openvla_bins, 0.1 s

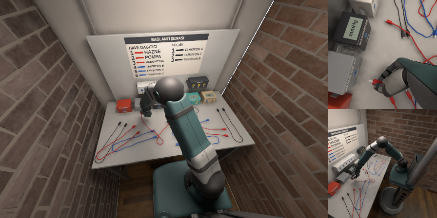R -181 34 905, -69 8 72, 62 57 54, 1, tips 19 35 124, 18 58 125, 7 45 63. Base. Head -7 50. Camera 811, 0 -64 -77

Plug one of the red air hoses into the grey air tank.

128 129 140 128 130 129 0 128 128 128 128 128 128 128 128 128 128 128 128 128 128
